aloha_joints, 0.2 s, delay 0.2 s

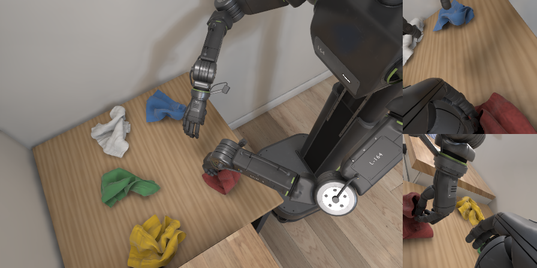R joints 47 48 -67 106 53 -40 10, 517 -103 968, 12 13 -98, 68 72 18, 49, tips 12 8 105, 18 70 106, 3 70 105, -11 71 102, -23 73 92. L joints 46 20 -65 81 52 -70 -7, 500 33 886, -16 26 -95, -49 82 30, 0, tips 13 -40 101, 17 -49 106, 4 -46 104, -10 -42 102, -24 -44 92. Torso joints 843. Base. Camera 627 375 1802, -11 -48 -87, -92 38 -9
[0.810, 0.352, -1.141, 1.421, 0.904, -1.222, -0.127, 0.00, 0.013, -0.040, 0.101, 0.017, -0.049, 0.106, 0.004, -0.046, 0.104, -0.010, -0.042, 0.102, -0.024, -0.044, 0.092, 0.817, 0.836, -1.176, 1.849, 0.922, -0.697, 0.177, 0.61, 0.012, 0.008, 0.105, 0.018, 0.070, 0.106, 0.003, 0.070, 0.105, -0.011, 0.071, 0.102, -0.023, 0.073, 0.092, 0.843, 0.000, 0.000, 0.000]

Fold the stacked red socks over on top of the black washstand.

[0.813, 0.336, -1.147, 1.399, 0.895, -1.217, -0.128, 0.00, 0.015, -0.051, 0.096, 0.017, -0.038, 0.101, 0.003, -0.042, 0.103, -0.010, -0.042, 0.102, -0.023, -0.044, 0.092, 0.817, 0.836, -1.176, 1.849, 0.923, -0.696, 0.176, 0.62, 0.012, 0.009, 0.105, 0.018, 0.071, 0.106, 0.003, 0.070, 0.105, -0.011, 0.071, 0.102, -0.023, 0.073, 0.092, 0.843, 0.000, 0.000, 0.000]
